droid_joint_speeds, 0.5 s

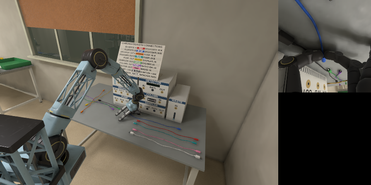R joints 17 42 -18 100 47 51 158, 705 -257 5, 19 33 -93, -74 67 8, 1, tips 0 -16 156, 30 121 160, 0 8 160, -30 121 161. Torso joints 395. Base. Camera -340 -492 774, 88 13 -45, 16 -99 4

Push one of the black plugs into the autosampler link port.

[-0.01, -0.01, 0.00, 0.00, -0.01, 0.01, 0.01, 1.00, 0.000, 0.009, -0.005, 0.000, -0.013, 0.009, 0.000, -0.010, -0.008, 0.000, -0.024, 0.016, 0.000, 0.000, 0.000, 0.000]
